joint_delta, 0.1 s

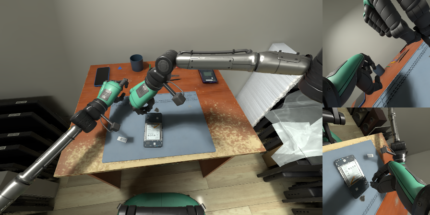R joints 96 24 -101 95 102 -51 -54, 453 62 839, 25 -4 -97, -41 90 -15, 0, tips 18 36 125, 21 51 123, 4 50 122, -9 33 67, -19 34 62. L joints 9 39 -22 106 -19 -4 46, 574 161 824, 74 -24 -63, -53 37 -76, 11, tips 17 -29 106, 18 -65 108, 7 -44 74, -10 -40 66, -21 -39 60. Torso joints 217. Base. Head 0 44. Camera 148 0 1258, 60 0 -80, 0 -100 0

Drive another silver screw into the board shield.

R501500501501501498500500t491498499i500500501m500498499r500499501l500500500 L500500500500500500500501t500501500i500500500m500500500r500500500l500500500 B500500500 E500500
